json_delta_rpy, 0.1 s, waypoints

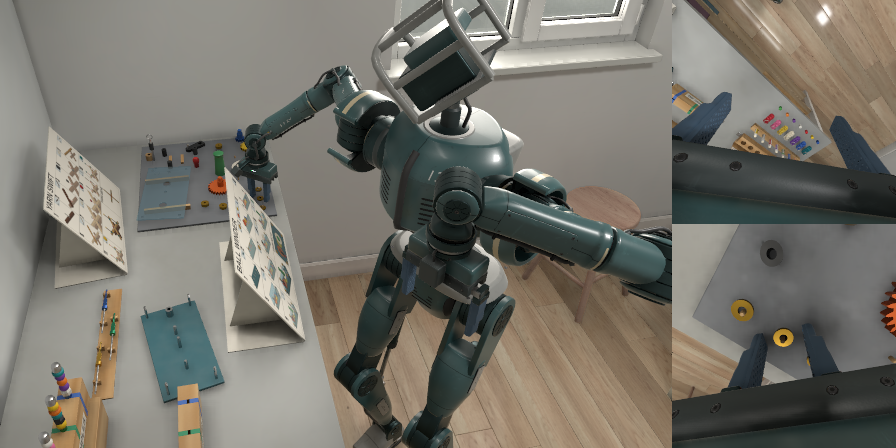R 43 -652 801, 0 0 -100, 36 -93 0, 40. L 358 260 1247, 0 0 -100, -4 100 0, 110. Base. Camera 926 625 1932, -54 -56 -63, -73 68 2

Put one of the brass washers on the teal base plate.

{"right": {"position": {"x": -0.3, "y": 0.2, "z": -4.5}, "rotation": {"roll": 0.4, "pitch": -0.8, "yaw": 0.1}}, "left": {"position": {"x": 0.8, "y": -0.9, "z": 0.5}}, "base": {"forward": -0.2, "left": 0.2, "turn_left": 0.0}}
